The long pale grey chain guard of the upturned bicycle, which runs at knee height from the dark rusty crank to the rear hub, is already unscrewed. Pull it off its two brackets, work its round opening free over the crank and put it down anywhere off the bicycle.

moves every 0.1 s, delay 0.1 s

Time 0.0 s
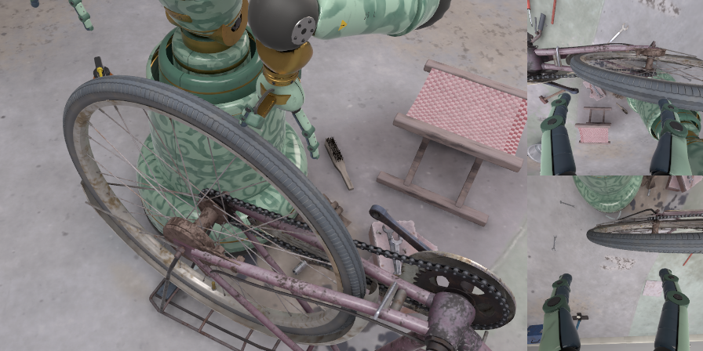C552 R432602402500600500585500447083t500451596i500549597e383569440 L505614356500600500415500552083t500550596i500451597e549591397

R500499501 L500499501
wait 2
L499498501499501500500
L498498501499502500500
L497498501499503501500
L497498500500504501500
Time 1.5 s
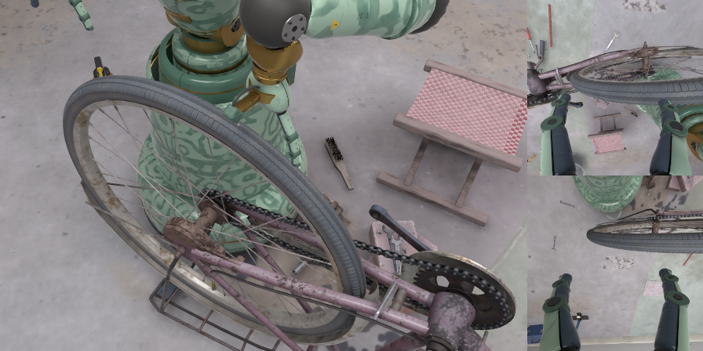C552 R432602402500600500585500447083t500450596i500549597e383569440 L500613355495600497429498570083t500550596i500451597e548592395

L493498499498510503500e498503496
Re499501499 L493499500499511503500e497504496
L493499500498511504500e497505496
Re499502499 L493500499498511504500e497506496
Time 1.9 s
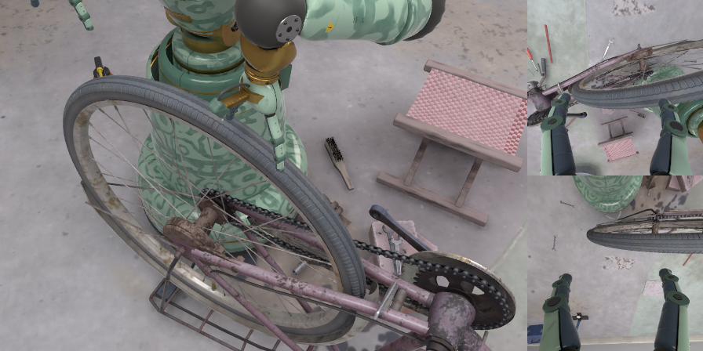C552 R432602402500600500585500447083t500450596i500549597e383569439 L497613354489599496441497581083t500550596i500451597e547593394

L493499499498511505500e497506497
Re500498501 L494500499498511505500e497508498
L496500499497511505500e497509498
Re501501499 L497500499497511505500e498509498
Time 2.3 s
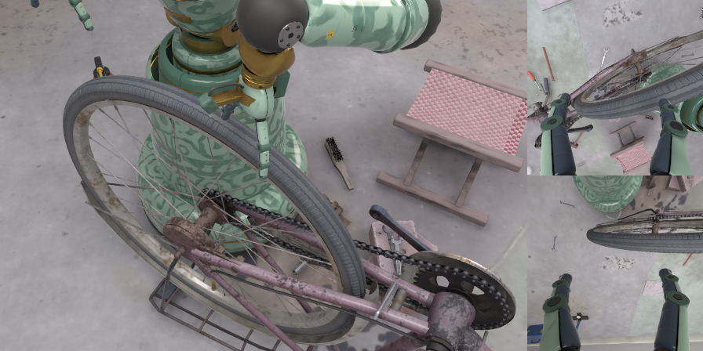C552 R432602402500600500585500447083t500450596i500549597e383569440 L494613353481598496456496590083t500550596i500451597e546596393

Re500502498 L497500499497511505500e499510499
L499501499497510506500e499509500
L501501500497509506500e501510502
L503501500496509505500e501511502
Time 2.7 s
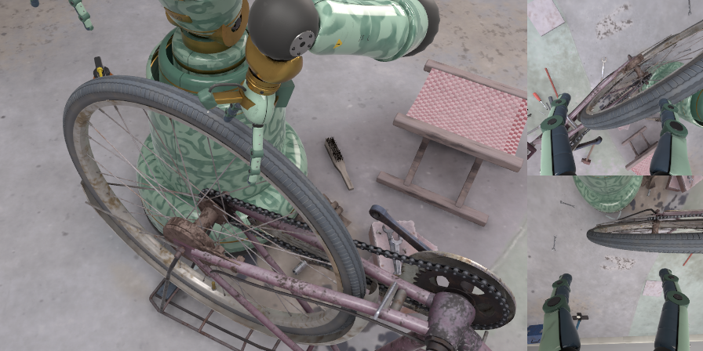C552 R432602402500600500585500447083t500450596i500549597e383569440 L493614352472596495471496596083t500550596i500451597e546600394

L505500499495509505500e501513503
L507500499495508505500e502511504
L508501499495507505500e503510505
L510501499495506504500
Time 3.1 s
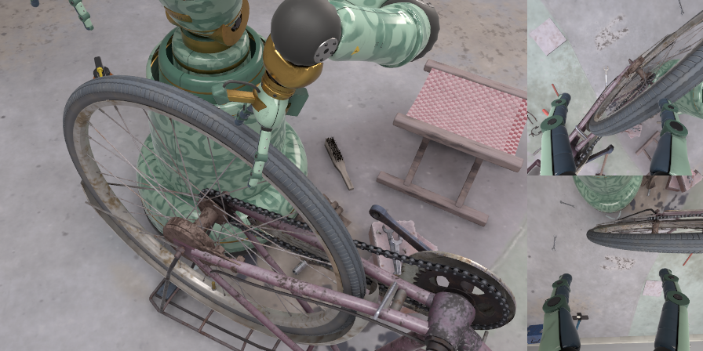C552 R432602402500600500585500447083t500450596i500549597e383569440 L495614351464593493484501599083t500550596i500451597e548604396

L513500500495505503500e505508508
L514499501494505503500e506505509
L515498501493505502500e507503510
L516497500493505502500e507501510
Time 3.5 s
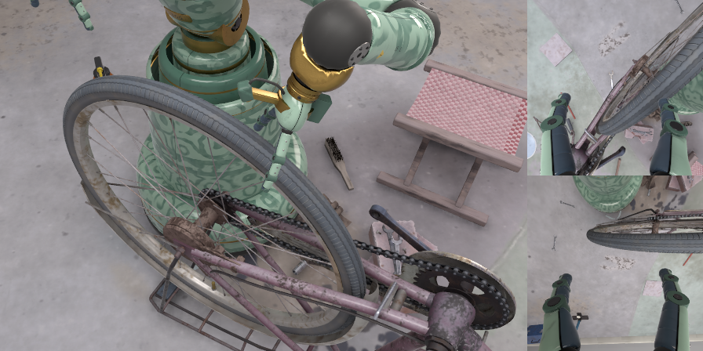C552 R432602402500600500585500447083t500450596i500549597e383569440 L501615350458590488492509599083t500550596i500451597e550608399

L516496500493504501500e507499510
L516495501493503500500e507497510
L517494501493503499500e507496510
L517493501493503499500e506497509
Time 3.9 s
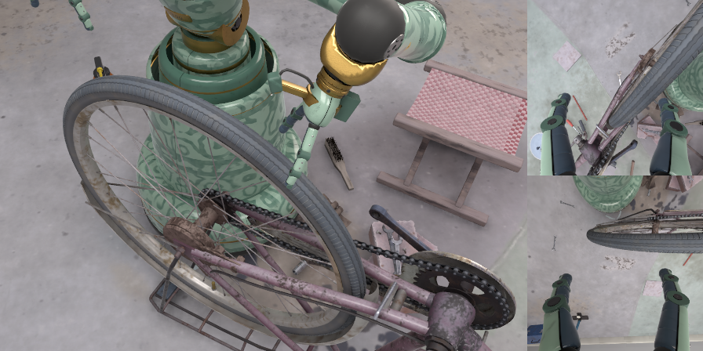C552 R432602402500600500585500447083t500450596i500549597e383569440 L508613349456588482497519598083t500550596i500451597e553608404

L516493501493503498500e506496509
L515492502493503497500e506492508
L514491502494503497500e505493507
L514491502494502497500e505494508
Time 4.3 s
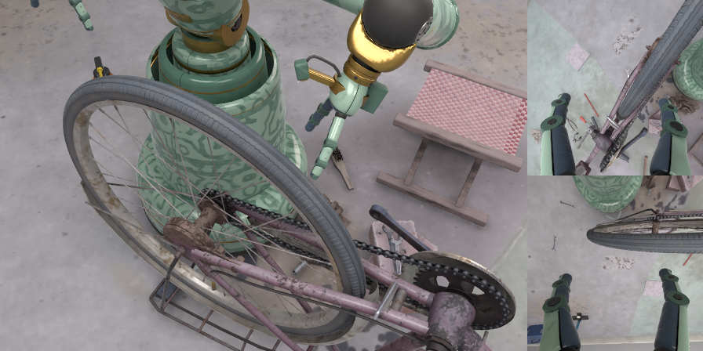C552 R432602402500600500585500447083t500450596i500549597e383569440 L515610349458587475503529596083t500550596i500451597e556607408

L513491502494502497500e504493506
L511491502494503496500e504492506
L510491502495503496500e503494505
L508491502495502497500e503493504
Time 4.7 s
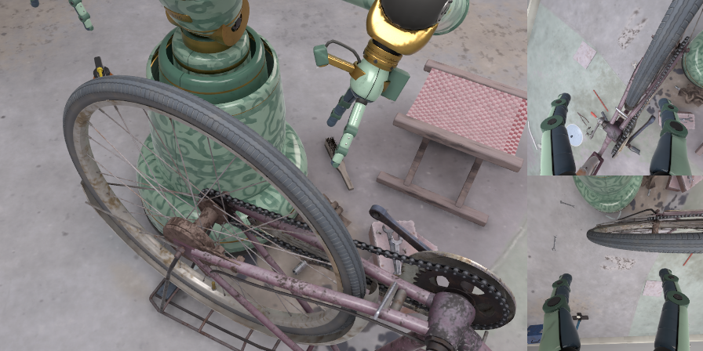C552 R432602402500600500585500447083t500450596i500549597e383569440 L521607349461587468508537592083t500550596i500451597e558604412

L507492502495502497500e502494503
L506493502496502497500e501496501
L505493502497501497500e502494502
L504494501497501498500e502494502
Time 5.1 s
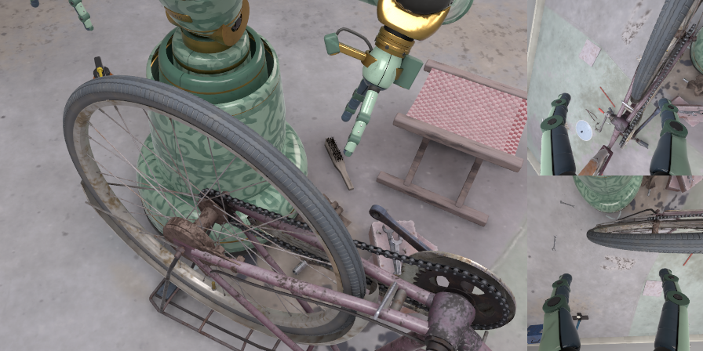C552 R432602402500600500585500447083t500450596i500549597e383569440 L524604349464586464513543590083t500550596i500451597e559602414

L503495501498502498500e500496500
L502496501e500498498
L501496502499500499500e501498500
hold
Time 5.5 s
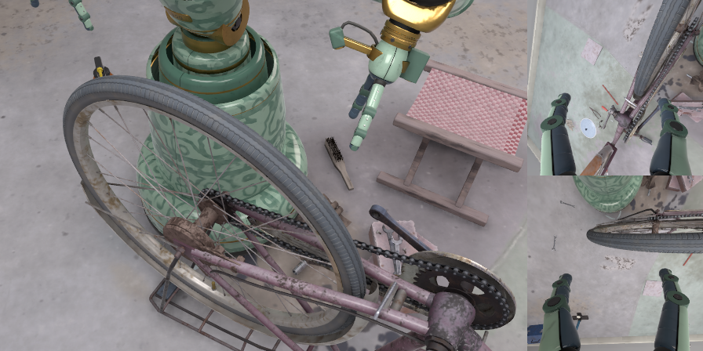C552 R432602402500600500585500447083t500450596i500549597e383569440 L526602349465586463515544588083t500550596i500451597e560601414

hold
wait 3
L499498502
hold
hold
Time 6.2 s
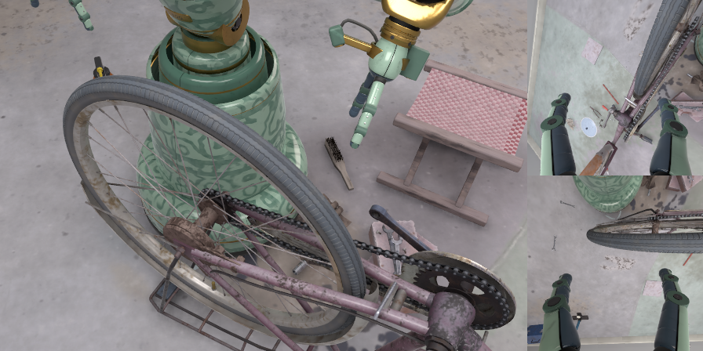C552 R432602402500600500585500447083t500450596i500549597e383569440 L525602350466586462515545588083t500550596i500451597e560600415

hold
L508508507495501500500
L516518513490502501500e507522528
L523526517485503502500
L527532520483504501500
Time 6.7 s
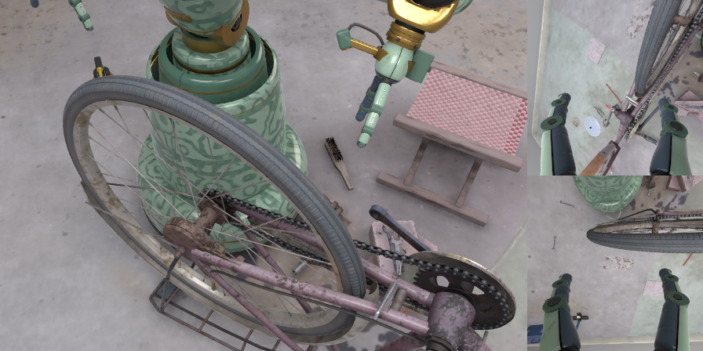C552 R432602402500600500585500447083t500450596i500549597e383569440 L529606352465583456516551584083t500550596i500451597e562605421

L528535522482504501500
L527536522482504502500
L525537523482503502500
L523537523481503501500
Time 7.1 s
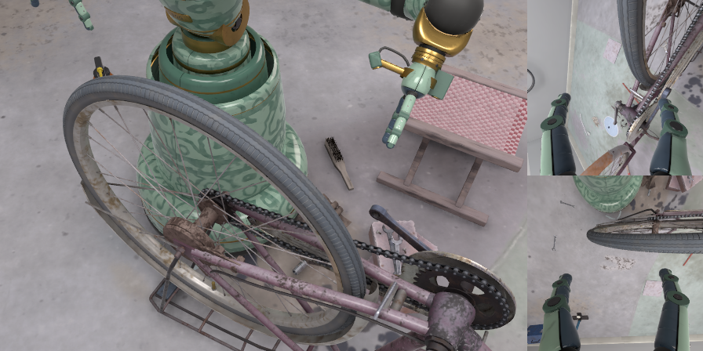C552 R432602402500600500585500447083t500450596i500549597e383569440 L541621360459567438518572567083t500550596i500451597e561622443

L519538524481504501500e472536534
L517539525482504501500e470531529
L514540525482504501500e467531521
L511541526482504501500
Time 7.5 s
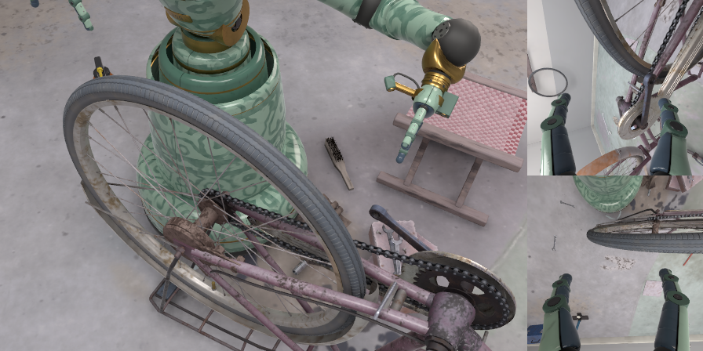C552 R432602402500600500585500447083t500450596i500549597e383569439 L550638370454546424519588543083t500550596i500451597e549638459

L508542526481504501500
L506542527481504501500
L504542527482504501500
L503541527482503501500
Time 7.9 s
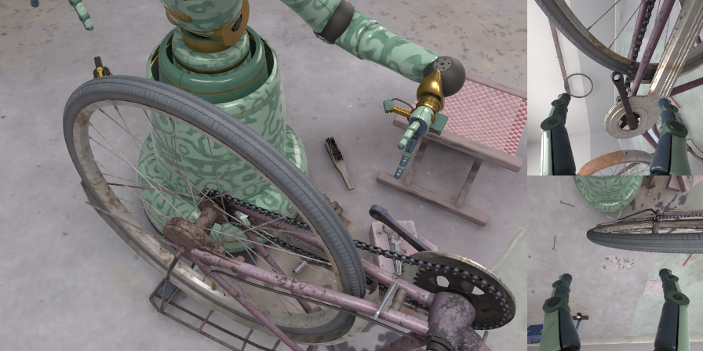C552 R432602402500600500585500447083t500450596i500549597e383569439 L554656381448522417518597515083t500550596i500451597e533650463

L502536523484503501500
L501527517488503501500
L501514510494501500500
hold
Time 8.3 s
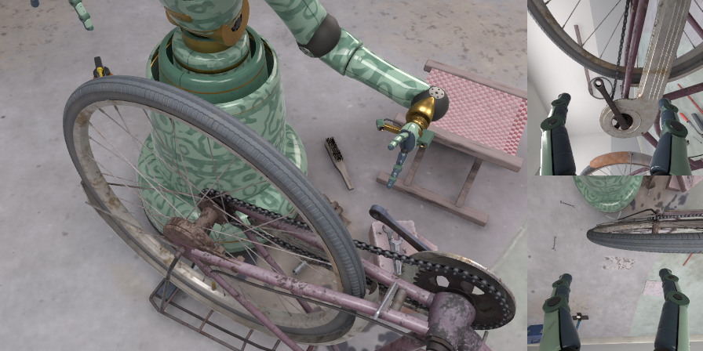C552 R432602402500600500585500447083t500450596i500549597e383569439 L555672391444501417515599492083t500550596i500451597e528655459

hold
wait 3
L500499500
hold
hold
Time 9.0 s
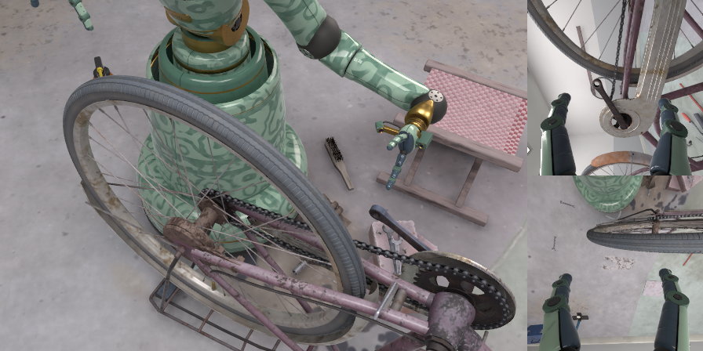C552 R432602402500600500585500447083t500450596i500549597e383569439 L555673391445501417515598491083t500550596i500451597e528655459

hold
L500500501
Re500501500 L501503501e500504497
R500498502e500503500 L500507501e498509495
Re501506499 L500510501e497512495
Re501508499 L500512501e498515496
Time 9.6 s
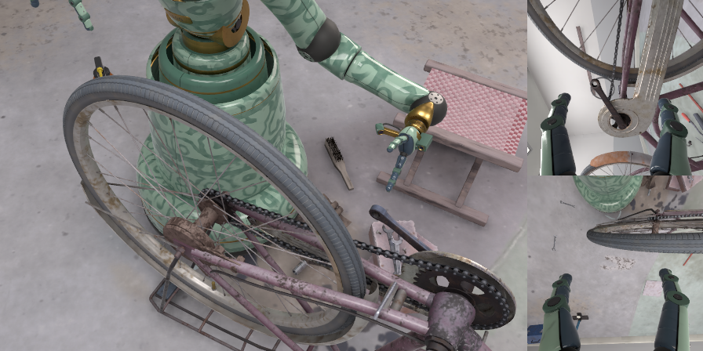C552 R432602402500600500585500447083t500450596i500549597e383570439 L556675391444501417515598490083t500550596i500451597e527657458

Re501509499 L500514500e498517496
Re502511498 L500517500e498519496
Re502512498 L500518501e498520496
Re502512498 L500518501e498521496
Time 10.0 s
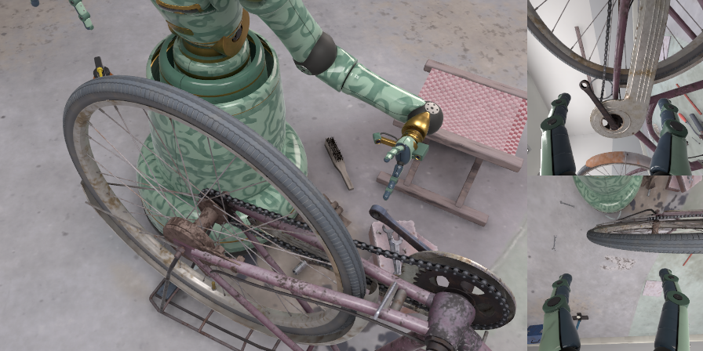C552 R432602402500600500585500447083t500450596i500549597e384574439 L556682391444501417515598491083t500550596i500451597e526664456

Re502512498 L500519501e498520495
Re502512497 L500518501e498519495
R499500501e502511497 L500516501e498517496
Re502510498 L499514500e498516497
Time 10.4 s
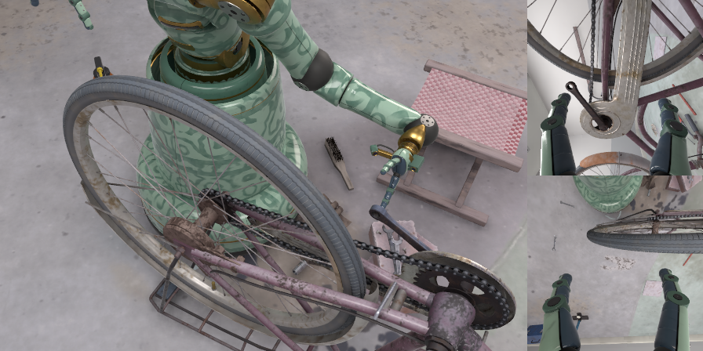C552 R432602402500600500585500447083t500450596i500549597e385579438 L556690391445501417515598491083t500550596i500451597e525673454

R500500501e502508498 L499512500e499513497
Re502506498 L500509501e499510497
L500505501e499507497
hold
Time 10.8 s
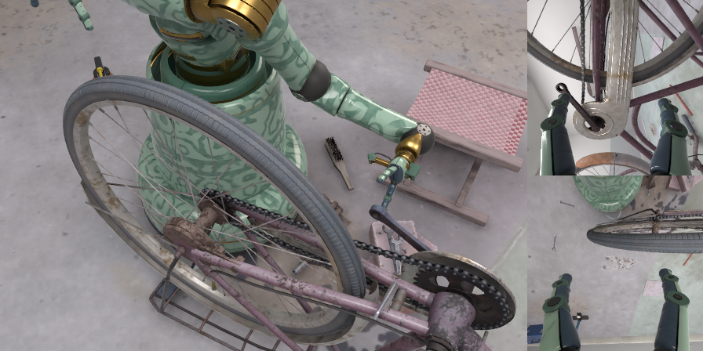C552 R432602402500600500585500447083t500450596i500549597e386582437 L556696391444501417515598491083t500550596i500451597e525679453

hold
hold
hold
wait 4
L500499499
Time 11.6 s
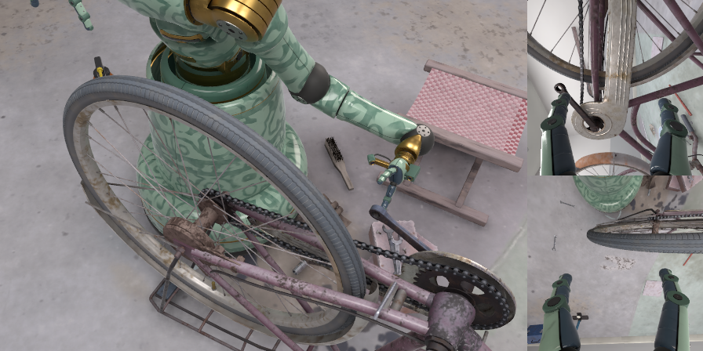C552 R432602402500600500585500447083t500450596i500549597e386582437 L556696391444501417515598491083t500550596i500451597e524679453

L501500491499500500500
L502500481
L503501470499500501500
L502501462499501501500
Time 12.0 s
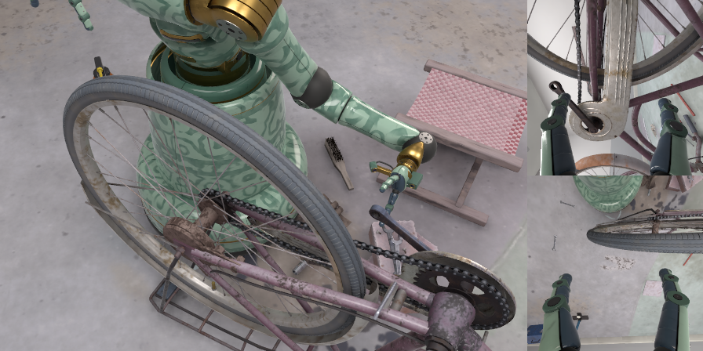C552 R432602402500600500585500447083t500450596i500549597e386582437 L556696387445500417515598490083t500550596i500451597e526680450

L501501460
L498501461499500501500
L494500462
L491499464499500500500
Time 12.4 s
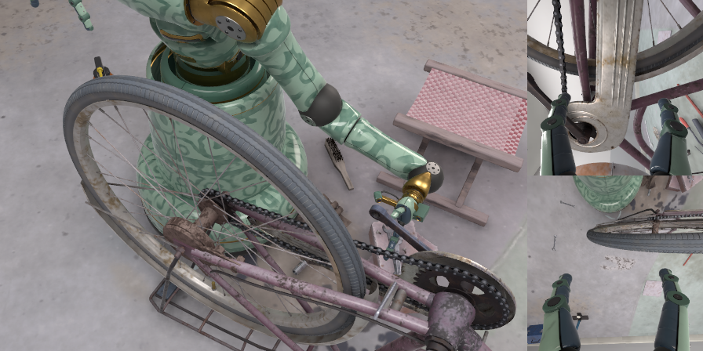C552 R432602402500600500585500447083t500450596i500549597e386582437 L556697367444498417513598488083t500550596i500451597e529680437

L487499467
L485499471
L486498478
L489498484
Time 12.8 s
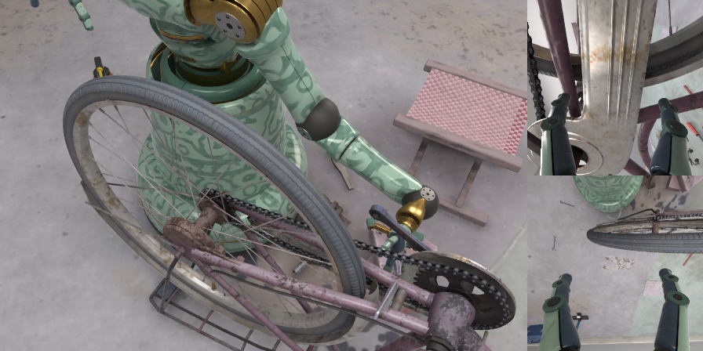C552 R432602402500600500585500447083t500450596i500549597e386582437 L550697354444497417513598488083t500550596i500451597e527680428

L492499490
L494498493
hold
L499499500
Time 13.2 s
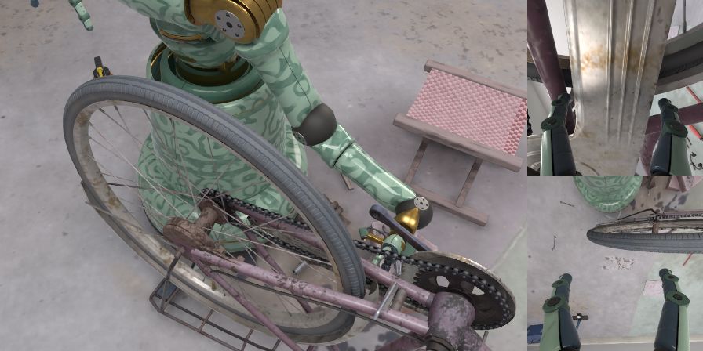C552 R432602402500600500585500447083t500450596i500549597e386582437 L546697349444497417514598488083t500550596i500451597e525681425

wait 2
Lt500496500i500505500
Lt500495500
Lt500495500i500505500
Lt500496500i500504500
Lt500496500i500505500
Li500500499
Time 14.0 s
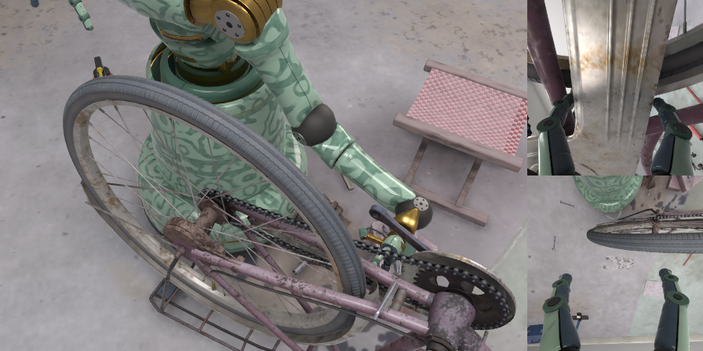C552 R432602402500600500585500447083t500450596i500549597e386582437 L546697349444497417514598488075t500543597i500457597e525681425

Lt500497500i500499500
Lt500497500
hold
Lt500499500i500502501
Lt500494501i500516502
Lt500481500i500535499
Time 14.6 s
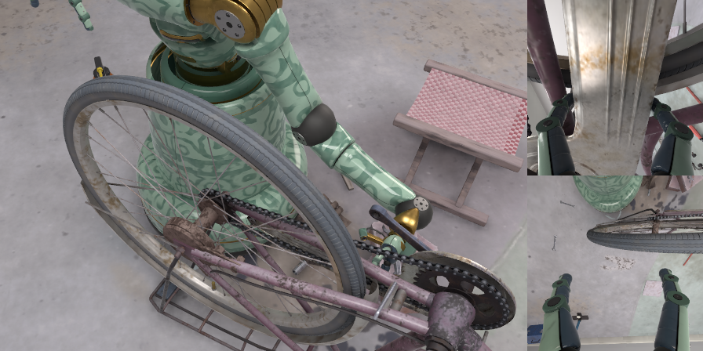C552 R432602402500600500585500447083t500450596i500549597e386582437 L546697349444497417514598488071t500538597i500456597e525681425

Lt500469495i500550488
Lt500464493i500546487
Lt500462492i500541489
Lt500465494i500537492
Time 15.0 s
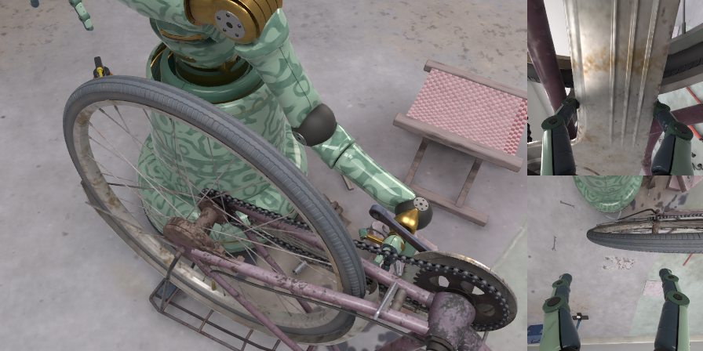C552 R432602402500600500585500447083t500450596i500549597e386582437 L546697349444497417513598488058t500538597i500469596e525681425

hold
Li500538491
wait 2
L501499503502500498500
L504500506504499496500
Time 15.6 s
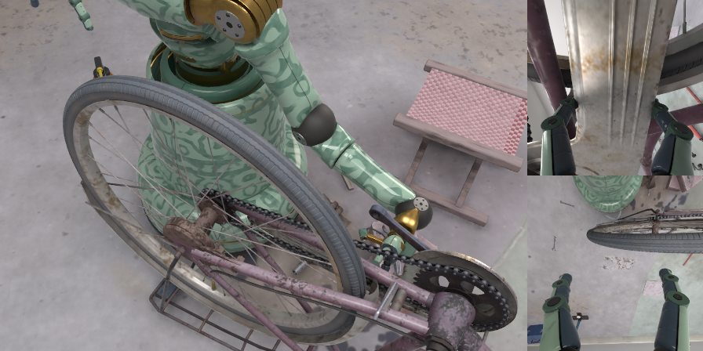C552 R432602402500600500585500447083t500450596i500549597e386582437 L546697349444497417513598488059t500538597i500467596e525681425

L506501507505499494500
L506502507506498492500
L507503507506497491500
L507504505504495491500
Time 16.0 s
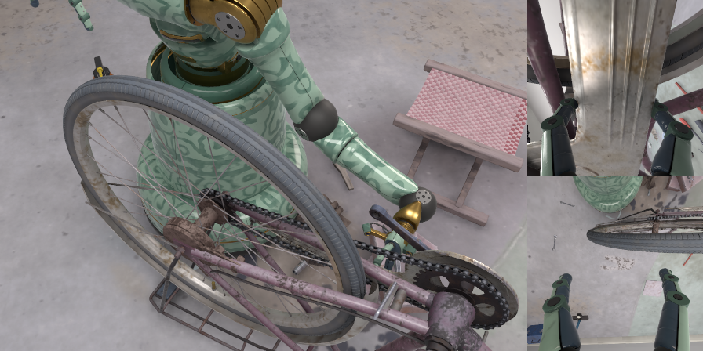C552 R432602402500600500585500447083t500450596i500549597e386582437 L549699351445508417522597495059t500538597i500467596e526681429

L507505502501494491500
L506505500499493492500
L505505499497492493500
L505505498496492493500
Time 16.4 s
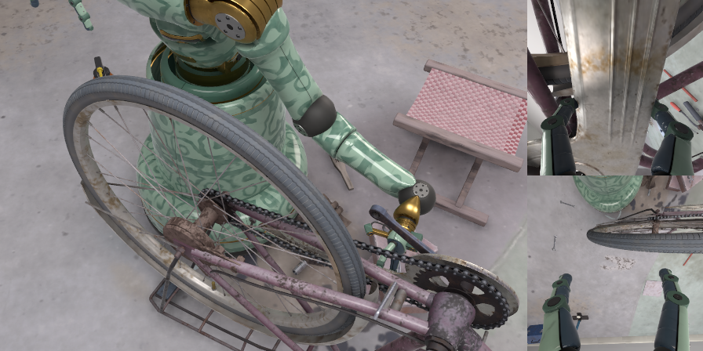C552 R432602402500600500585500447083t500450596i500549597e386582437 L552701352455517413534594501059t500538597i500467596e526681431

L505505498496492493500
L505505498497491493500
L505504498497491493500
L505503499497492494500
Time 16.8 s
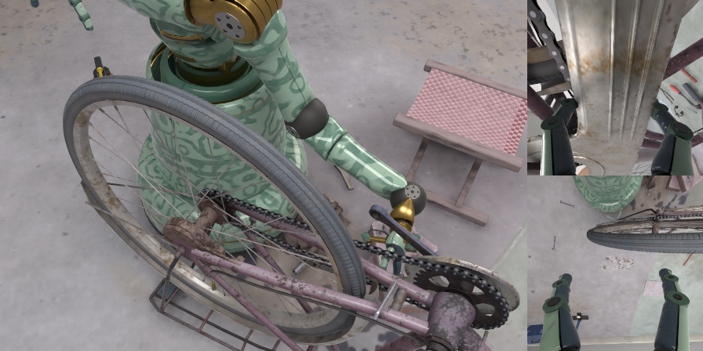C552 R432602402500600500585500447083t500450596i500549597e386582437 L554704351468516407544590501059t500538597i500467596e522683431

L506503499497491494500
L507503499497491493500
L506503500498491493500
L506503501498491494500i500541490
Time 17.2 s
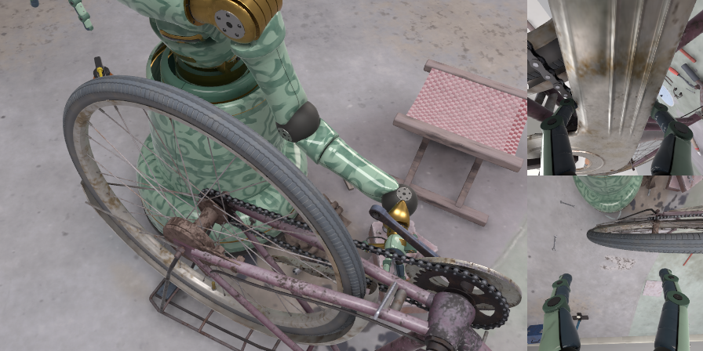C552 R432602402500600500585500447083t500450596i500549597e386582437 L557706350482514403553585503059t500537597i500467596e518685431

L505502501498492494500
L504502501499494495500
hold
hold
